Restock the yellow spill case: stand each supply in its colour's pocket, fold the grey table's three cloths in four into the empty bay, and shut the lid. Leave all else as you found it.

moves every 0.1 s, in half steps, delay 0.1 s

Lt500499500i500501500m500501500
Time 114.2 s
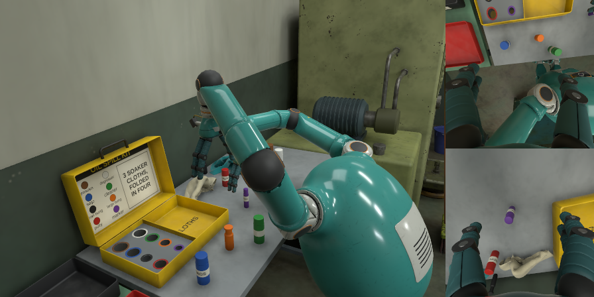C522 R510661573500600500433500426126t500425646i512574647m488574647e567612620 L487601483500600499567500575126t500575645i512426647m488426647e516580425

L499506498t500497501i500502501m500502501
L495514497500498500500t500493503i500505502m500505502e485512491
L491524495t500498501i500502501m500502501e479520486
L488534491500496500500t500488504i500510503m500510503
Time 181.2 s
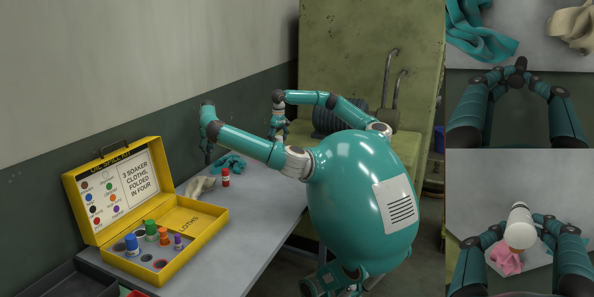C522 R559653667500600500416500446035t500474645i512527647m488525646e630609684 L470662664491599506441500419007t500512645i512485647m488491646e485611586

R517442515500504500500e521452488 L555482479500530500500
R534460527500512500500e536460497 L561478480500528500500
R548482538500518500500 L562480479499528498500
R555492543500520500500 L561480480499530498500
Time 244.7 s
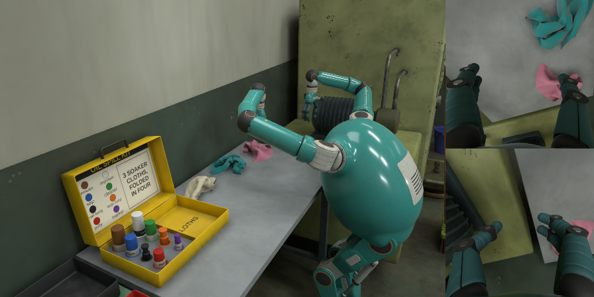C522 R615647734500600500427500432059t500462646i512538647m488537647e686612733 L535649671500600500447500584126t500575645i512426647m488426647e518607600

L500502503500506500500t500497501i500502500m500502500
L500504510500512500500t500492503i500505502m500506502
L500508516500518500500t500495500i500504500m500505500
L498510520500522500500t500493499i500507499m500507499
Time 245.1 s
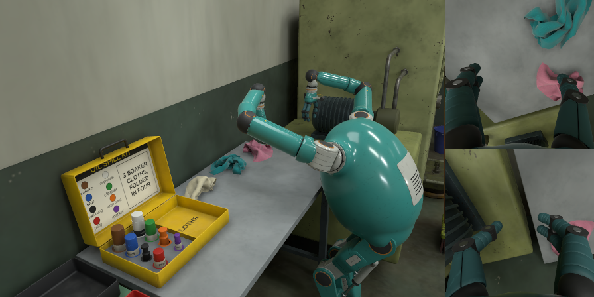C522 R615647734500600500427500432059t500462646i512538647m488537647e686612733 L535650672500600500452500588124t500570647i512429648m488429648e518608601

L497512522500528500500t500494499i500506499m500506499
L497514525500532500500t500498501i500501500m500501500
L495516527500534500500t500501499i500501499m500501499
L497516528500534500500t500493499i500509499m500509499
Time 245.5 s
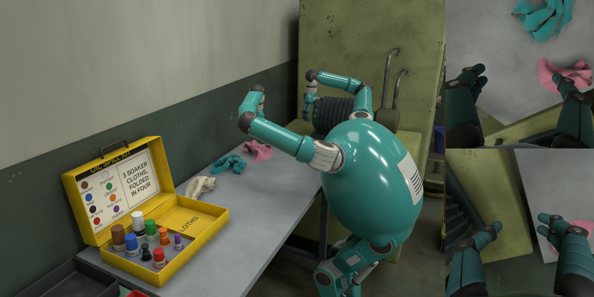C522 R615647734500600500427500432059t500462646i512538647m488537647e686612733 L534653677500600500472500596114t500565647i512434647m488435647e520610606

L498516527500534500500t500491499i500510499m500510499
L498518527500534500500t500490500i500511500m500511500
L497518525501534502500t500493500i500512500m500512500
L497520525501532502500t500494500i500513500m500513500
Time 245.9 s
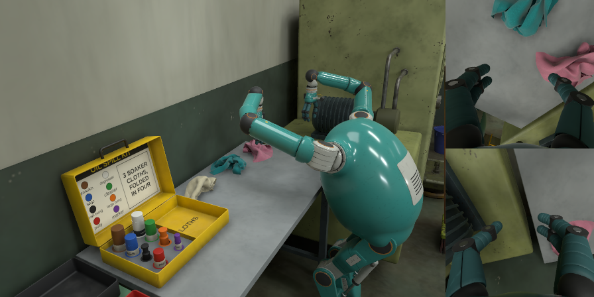C522 R615647734500600500427500432059t500462646i512538647m488537647e686612733 L533656683500600500498500600092t500556646i512446646m488447647e522613611

L500524528500532500500t500494500i500512500m500511500
L498528532500534500500t500493500m500507500
L498532532500534500500t500492500i500505500m500505500
L498536532500534500500t500492500i500505500m500505500
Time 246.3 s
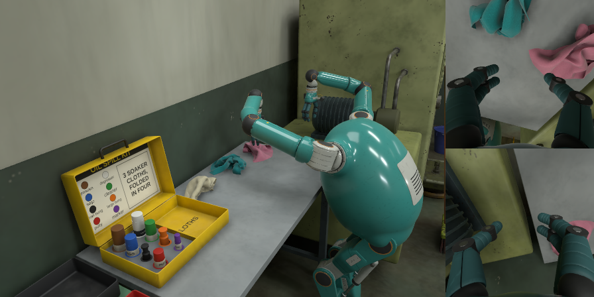C522 R615647734500600500427500432059t500462646i512538647m488537647e686612733 L533662689500600500524500597072t500548646i512459647m488459647e525617617

L498538532501534502500t500491500i500505500m500505500
L499536531501532502500t500490500i500505500m500505500
L500532528500528500500t500489500i500505500m500505500
L500526523500522500500t500495500i500505500m500505500
